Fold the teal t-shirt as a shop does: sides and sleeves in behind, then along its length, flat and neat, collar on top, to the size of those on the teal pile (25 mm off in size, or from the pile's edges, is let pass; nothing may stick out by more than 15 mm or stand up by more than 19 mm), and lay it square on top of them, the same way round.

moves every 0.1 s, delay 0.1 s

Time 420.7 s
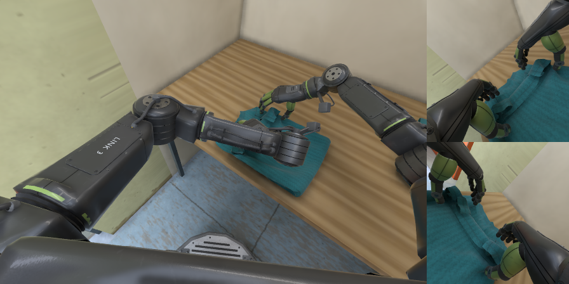C555 R557624368488599510406485531068t515505624i521588625m504588625r487589622l472591609e603577286 L530624338500597524548521415068t515495624i521412625m504412625r487411621l473411609e468574314 E506554

R492500505 L491500505
R490499506 L491499506
R490498506 L491499506
R490498506 L490499507
R490498506 L490498507
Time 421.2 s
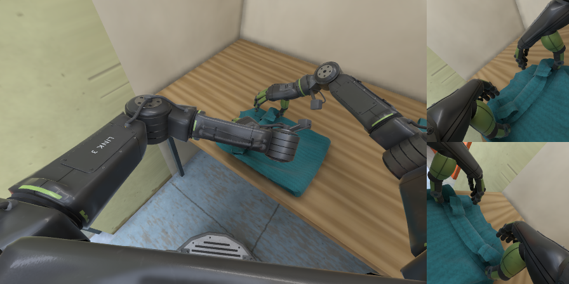C555 R553624372488599510406485531068t515505624i521588625m504588625r487589622l472591609e600577289 L527624341500597524548521415068t515495624i521412625m504412625r487411621l473411609e465574315 E506554

R490499506 L490498506
R490499506 L490498506
R491499506 L490499507e491492504
R491499506 L490499507e492491504
R490498506 L491499506e491494503
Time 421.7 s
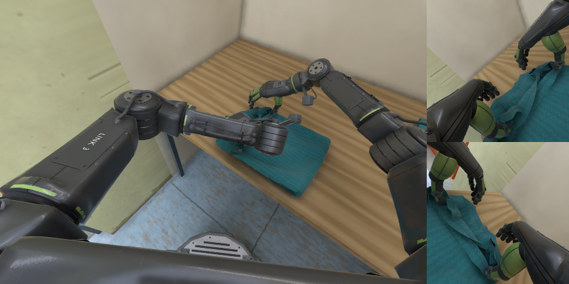C555 R549624376488599510406485532068t515505624i521588625m504588625r487589622l472591609e595576293 L522624345500597524548522415068t515495624i521412625m504412625r487411621l473411609e460572317 E506554

R490498506 L490498506
R490498505 L490499506
R491499505 L490499506
R491499506 L490499506
R491498506 L490499506
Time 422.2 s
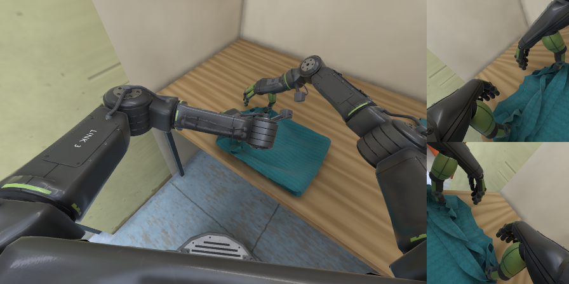C555 R544624380488599510406485532068t515505624i521588625m504588625r487589622l472591609e588576297 L516624349500597524548521415068t515495624i521412625m504412625r487411621l473411609e454570319 E506554

R490498505500500500500 L490498506
R490498505 L490498506
R490498505 L491498506
R491497505 L491498506
R491496505 L491497506
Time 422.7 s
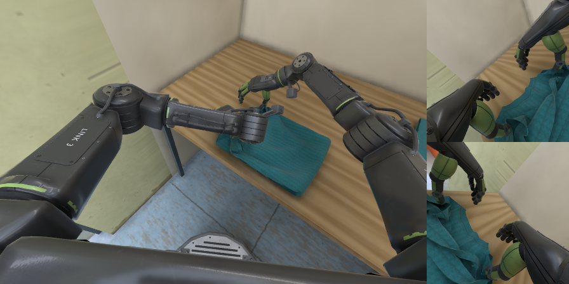C555 R539624383488599510406485532068t515505624i521588625m504588625r487589622l472591609e581574301 L512623353500597524548521415068t515495624i521412625m504412625r487411621l473411609e449569319 E506554

R491496505 L491496506
R493495504 L493496505
R495495503 L495496503
R496497502 L496497502
R497498500 L497498501
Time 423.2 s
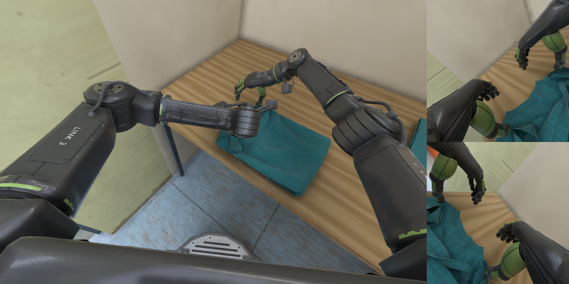C555 R536623386488599510406485532068t515505624i521588625m504588625r487589622l472591609e575572303 L509622356500597524548521415068t515495624i521412625m504412625r487411621l473411609e446568319 E506554

L498498500
hold
hold
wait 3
L500499498
hold
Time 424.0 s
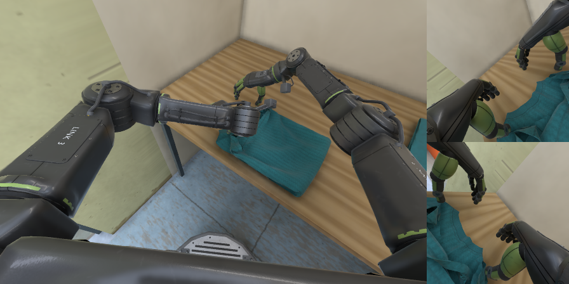C555 R536622386488599510406485532068t515505624i521588625m504588625r487589622l472591609e575572303 L508621356500597525548522415068t515495624i521412625m504412625r487411621l473411609e446568319 E506554

L500499499
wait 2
R499496498 L500496498
R500493497 L500493497
R501488495 L500489496e500493501
R502486494 L501486495e501492501
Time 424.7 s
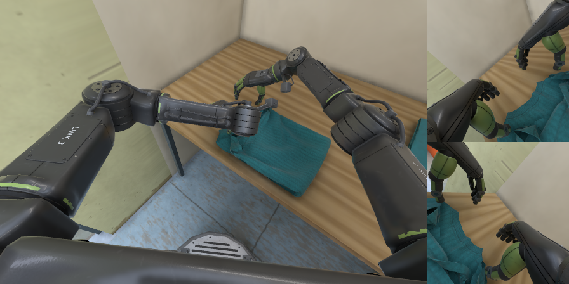C555 R536621386488599510406485532068t515505624i521588625m504588625r487589622l472591609e577572303 L509620355500597524548521415068t515495624i521412625m504412625r487411621l473411609e446567320 E506554

R503486493 L502486493e502493501
R504488491 L503488491e503495501
R505492489 L505492489e506499500
R506496488 L507496488e506500500
R507499487 L509499486e509499500
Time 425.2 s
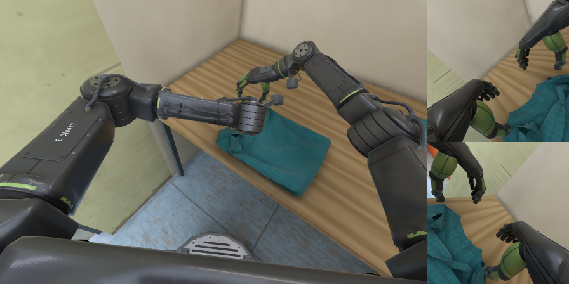C555 R538616382488599510406486532068t515505624i521588625m504588625r487589622l472591609e586572299 L511615351500597525548521415068t515495624i521412625m504412625r487411621l473411609e448565320 E506554

R508500486499500500500 L510500484e513496500
R509499486e517499491 L511498484e514491500
R508499486 L511499484e515489500
R507499487 L509499486e512489500
R505501489 L507501489e511495499
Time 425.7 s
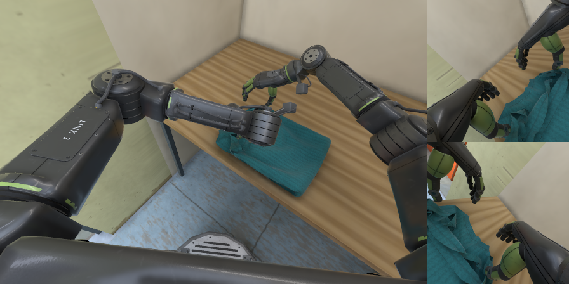C555 R542616375488599510406486532068t515505624i521588625m504588625r487589622l472591609e595572294 L517615343500597525548522415068t515495624i521412625m504412625r487411621l473411609e456560320 E506554

R505507492 L506507491e510503498
R504512494 L504513493e507508498
R502516495 L502516495e506509498
R500514497 L501514498500500499500
R499512499 L499511499
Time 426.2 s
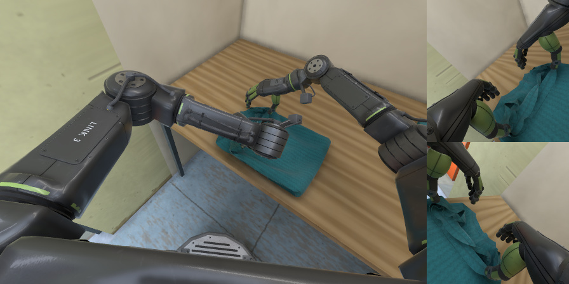C555 R545622372488599509406486532068t515505624i521588625m504588625r487589622l472591609e597576292 L519621340500597524548521415068t515495624i521412625m504412625r487411621l473411609e459564319 E506554

R498511499 L499511499
R499509499 L499509499
R499507499 L499507499
R499505499 L499505499
R499503499 L499503499
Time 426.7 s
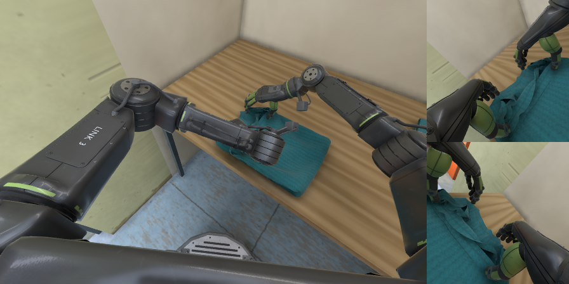C555 R545627372488599509406486532068t515505624i521588625m504588625r487589622l472591609e596578292 L519626340500597524548521415068t515495624i521412625m504412625r487411621l473411609e459567318 E506554

R499501499
hold
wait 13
R499500499 L499500500
R499501499 L498501500
R498502500501501500500 L497502500
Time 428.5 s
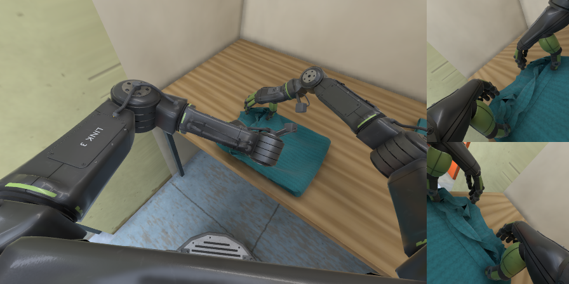C555 R545629372488599509406486532068t515505624i521588625m504588625r487589622l472591609e596579292 L519627340501597524548521415068t515495624i521412625m504412625r487411621l473411609e459567318 E506554

R497502501 L496502501
R495502502 L495501502
R493501503 L493500503
R492499505 L491500504
R492499506 L491500505
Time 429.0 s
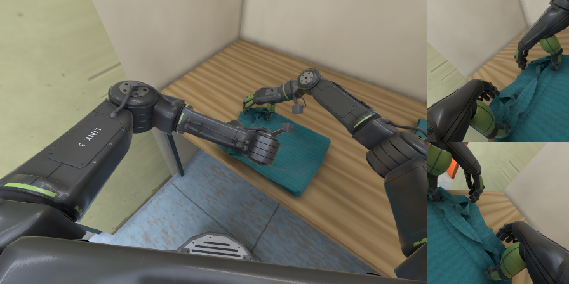C555 R543630374488599510407485532068t515505624i521588625m504588625r487589622l472591609e593579293 L517628341501597524548521415068t515495624i521412625m504412625r487411621l473411609e456568319 E506554

R493499505t500501500 L491499504
R493498504 L492499504
R493498505 L493499504
R493499505 L492499504
R494499504 L492499504t499500500e496496501
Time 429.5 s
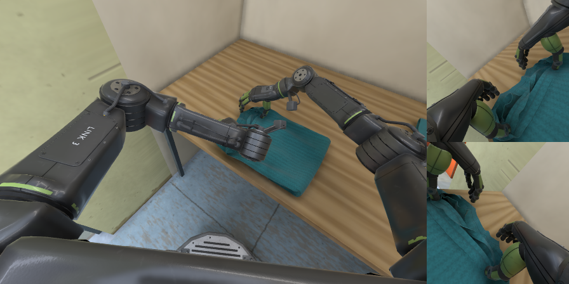C555 R540630377488599510406485532068t515505624i521588625m504588625r487589622l472591609e588579296 L513628344501597524548521415068t515495624i521412625m504412625r487411621l473411609e452567319 E506554

R494499504 L493499503
R495498503 L494499502
R497499501 L495500502
R498499500
hold
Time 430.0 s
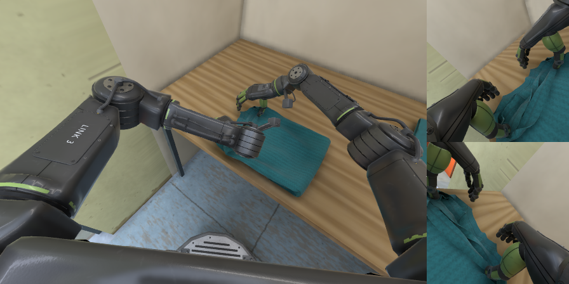C555 R538630379488599510406485532068t515505624i521588625m504588625r487589622l472591609e586579297 L510629346501597524548521415068t515495624i521412625m504412625r487411621l473411609e451566320 E506554

hold
hold
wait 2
R498499500 L498499500
R497499501 L497499501
R495498502 L495499502500500501500
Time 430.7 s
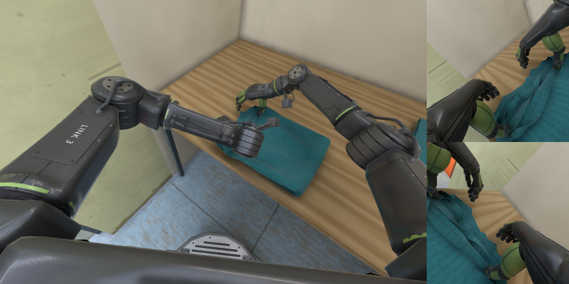C555 R537631380488599510407485532068t515505624i521588625m504588625r487589622l472591609e585579298 L510629346501597524548521415068t515495624i521412625m504412625r487411621l473411609e450566320 E506554

R494499503 L493499503
R493499504 L492499504
R493499504 L492499505
R493498504500499500500 L492499505
R493498504 L492498505
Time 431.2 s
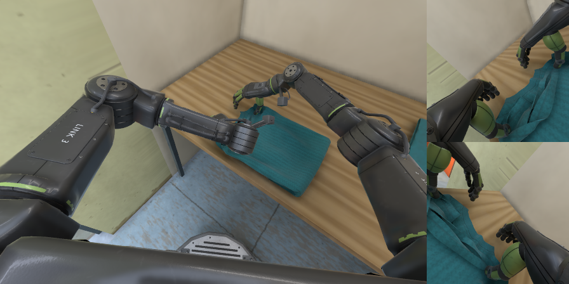C555 R534631382488599510406485532068t515505624i521588625m504588625r487589622l472591609e579578300 L507629349500597524548521415068t515495624i521412625m504412625r487411621l473411609e447565320 E506554

R493496504 L493496505
R494494503 L494494504
R495492502 L495493503
R497491501 L496492502
R498490500 L497491501
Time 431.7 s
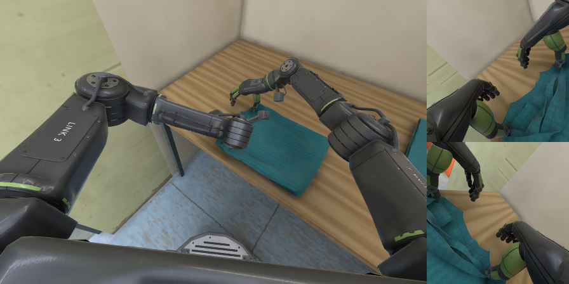C555 R532628384488599510406485532068t515505624i521588625m504588625r487589622l472591609e576576302 L504626351500597524548521415068t515495624i521412625m504412625r487411621l473411609e444564320 E506554

R498490499 L498491500
R499491499 L499492500
R499493499 L500494500e501493501
L500496499e501494501
Le501500500
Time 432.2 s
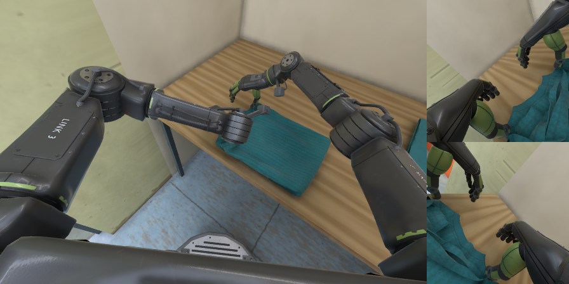C555 R531624385488599510406485532068t515505624i521588625m504588625r487589622l472591609e576574303 L503623352500597524548521415068t515495624i521412625m504412625r487411621l473411609e443561320 E506554

hold
hold
hold
hold
R501497498 L501497499501501500500
R502495498 L503494500
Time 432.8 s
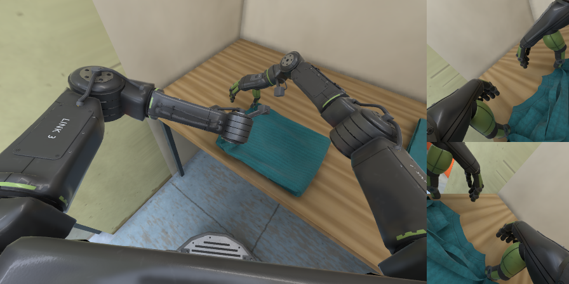C555 R531624385488599510406485532068t515505624i521588625m504588625r487589622l472591609e576574303 L504623352500597524548521415068t515495624i521412625m504412625r487411621l473411609e443561320 E506554

R503492498 L506490501501502500500
R504490499 L508488501502502499500
R506489499 L510487501502503499500
R508490498 L512488502502503499500
R509491497499501499500 L514491502502503499500
